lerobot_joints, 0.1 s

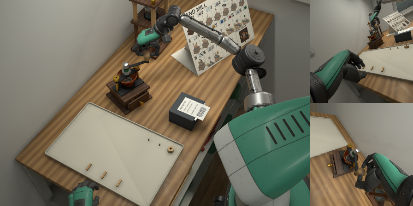R joints 129 79 -92 80 95 -79 -8, 546 -491 1062, -1 -2 -100, 98 17 -2, 15, tips 17 26 107, 18 66 108, 6 45 63, -10 42 56, -22 42 51. L joints 67 48 -43 94 115 -57 -35, 564 85 968, 1 -55 -83, -41 76 -51, 16, tips 15 -32 124, 21 -62 125, 4 -62 125, -13 -63 122, -28 -65 109. Torso joints 173. Base. Camera 256 473 2004, 16 -61 -78, -97 -25 -1
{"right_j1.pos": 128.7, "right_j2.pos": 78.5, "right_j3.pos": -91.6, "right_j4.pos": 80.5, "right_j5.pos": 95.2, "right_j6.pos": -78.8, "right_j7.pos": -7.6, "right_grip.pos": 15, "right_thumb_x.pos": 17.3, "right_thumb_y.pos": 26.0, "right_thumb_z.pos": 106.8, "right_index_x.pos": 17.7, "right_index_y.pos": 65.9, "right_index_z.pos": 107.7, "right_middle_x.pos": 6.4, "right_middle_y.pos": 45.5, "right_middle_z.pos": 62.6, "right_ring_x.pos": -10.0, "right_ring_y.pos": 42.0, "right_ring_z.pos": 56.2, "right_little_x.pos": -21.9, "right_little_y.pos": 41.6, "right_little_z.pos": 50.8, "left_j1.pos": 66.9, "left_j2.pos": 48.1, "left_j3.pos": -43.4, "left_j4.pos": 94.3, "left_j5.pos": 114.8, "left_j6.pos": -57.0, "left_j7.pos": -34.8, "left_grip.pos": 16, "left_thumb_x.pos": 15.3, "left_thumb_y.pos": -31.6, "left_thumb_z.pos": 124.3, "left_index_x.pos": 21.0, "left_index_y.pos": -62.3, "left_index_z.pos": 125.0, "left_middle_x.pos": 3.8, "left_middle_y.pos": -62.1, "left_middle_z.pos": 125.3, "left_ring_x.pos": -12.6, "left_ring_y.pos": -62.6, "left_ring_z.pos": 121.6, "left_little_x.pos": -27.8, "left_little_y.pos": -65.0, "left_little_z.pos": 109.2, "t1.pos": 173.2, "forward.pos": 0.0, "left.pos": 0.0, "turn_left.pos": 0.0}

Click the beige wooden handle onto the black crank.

{"right_j1.pos": 128.6, "right_j2.pos": 78.6, "right_j3.pos": -91.7, "right_j4.pos": 80.5, "right_j5.pos": 95.2, "right_j6.pos": -78.7, "right_j7.pos": -7.7, "right_grip.pos": 0, "right_thumb_x.pos": 17.3, "right_thumb_y.pos": 32.0, "right_thumb_z.pos": 103.8, "right_index_x.pos": 18.7, "right_index_y.pos": 58.9, "right_index_z.pos": 105.7, "right_middle_x.pos": 6.5, "right_middle_y.pos": 45.5, "right_middle_z.pos": 62.5, "right_ring_x.pos": -10.0, "right_ring_y.pos": 43.0, "right_ring_z.pos": 56.2, "right_little_x.pos": -21.5, "right_little_y.pos": 41.6, "right_little_z.pos": 50.6, "left_j1.pos": 67.0, "left_j2.pos": 48.0, "left_j3.pos": -43.4, "left_j4.pos": 94.3, "left_j5.pos": 114.8, "left_j6.pos": -57.0, "left_j7.pos": -34.8, "left_grip.pos": 16, "left_thumb_x.pos": 15.4, "left_thumb_y.pos": -31.4, "left_thumb_z.pos": 124.3, "left_index_x.pos": 21.0, "left_index_y.pos": -62.4, "left_index_z.pos": 124.8, "left_middle_x.pos": 3.9, "left_middle_y.pos": -62.6, "left_middle_z.pos": 125.0, "left_ring_x.pos": -12.6, "left_ring_y.pos": -63.1, "left_ring_z.pos": 121.7, "left_little_x.pos": -27.8, "left_little_y.pos": -64.2, "left_little_z.pos": 109.2, "t1.pos": 173.2, "forward.pos": 0.1, "left.pos": 0.0, "turn_left.pos": 0.0}
